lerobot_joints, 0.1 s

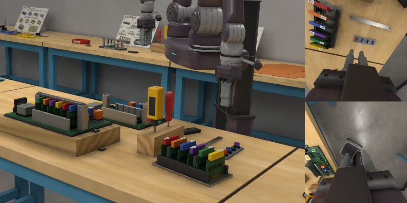R joints 72 -2 42 106 0 34 -24, 155 -476 1129, 0 0 -100, -75 -66 -1, 40. L joints 89 11 37 118 3 13 -137, 65 455 1053, 1 0 -100, -71 -71 -1, 18. Torso joints 875. Base. Camera 624 1849 1415, -21 -95 -24, -98 21 4
{"right_j1.pos": 71.7, "right_j2.pos": -2.1, "right_j3.pos": 41.9, "right_j4.pos": 105.9, "right_j5.pos": 0.4, "right_j6.pos": 34.5, "right_j7.pos": -23.5, "right_grip.pos": 42, "left_j1.pos": 89.4, "left_j2.pos": 11.2, "left_j3.pos": 37.4, "left_j4.pos": 118.5, "left_j5.pos": 2.9, "left_j6.pos": 13.1, "left_j7.pos": -137.3, "left_grip.pos": 19, "t1.pos": 874.7, "forward.pos": 0.0, "left.pos": 0.0, "turn_left.pos": 0.0}

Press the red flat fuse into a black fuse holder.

{"right_j1.pos": 71.7, "right_j2.pos": -2.2, "right_j3.pos": 41.9, "right_j4.pos": 105.9, "right_j5.pos": 0.3, "right_j6.pos": 34.4, "right_j7.pos": -23.4, "right_grip.pos": 42, "left_j1.pos": 89.7, "left_j2.pos": 20.5, "left_j3.pos": 42.9, "left_j4.pos": 112.6, "left_j5.pos": -2.6, "left_j6.pos": 3.4, "left_j7.pos": -132.8, "left_grip.pos": 19, "t1.pos": 874.7, "forward.pos": 0.0, "left.pos": -0.1, "turn_left.pos": 0.0}
